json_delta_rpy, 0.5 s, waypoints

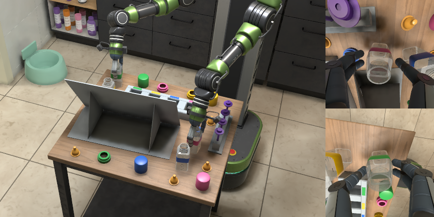R 489 -394 76, 0 0 -100, -95 -32 0, 51, tips 0 -34 146, 12 34 147, -12 34 147. L 709 64 76, 0 0 -100, 100 -2 0, 68, tips 0 43 145, 12 -42 147, -12 -42 147. Base. Camera 1864 383 1299, -69 -27 -68, -41 91 4

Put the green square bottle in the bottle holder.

{"right": {"position": {"x": 0.0, "y": -0.1, "z": 0.0}, "grip": 0.22, "thumb": {"thumb_x": 0.0, "thumb_y": 21.8, "thumb_z": -5.7}, "index": {"index_x": 0.0, "index_y": -16.8, "index_z": -2.7}, "middle": {"middle_x": 0.0, "middle_y": -16.9, "middle_z": -2.7}}, "left": {"thumb": {"thumb_x": 0.0, "thumb_y": 0.3, "thumb_z": 0.0}, "index": {"index_x": 0.0, "index_y": -0.1, "index_z": -0.3}, "middle": {"middle_x": 0.0, "middle_y": -0.1, "middle_z": -0.3}}}
